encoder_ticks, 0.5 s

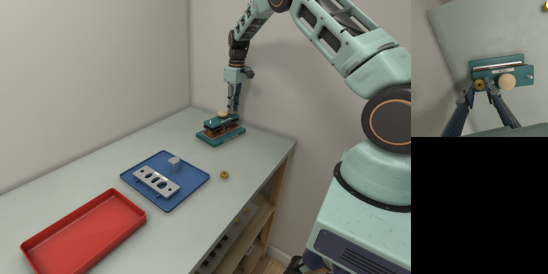R joints 23 54 -17 70 16 60 142, 550 -334 113, -1 1 -100, 6 100 1, 26. Torso joints 433. Base. Camera 98 471 514, 51 -68 -52, -80 -61 1
2311,2658,1853,2841,2231,2726,3659,26,433,0,0,2048

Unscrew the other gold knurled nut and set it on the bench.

2345,2642,1918,2844,2163,2723,3360,0,433,0,0,2048
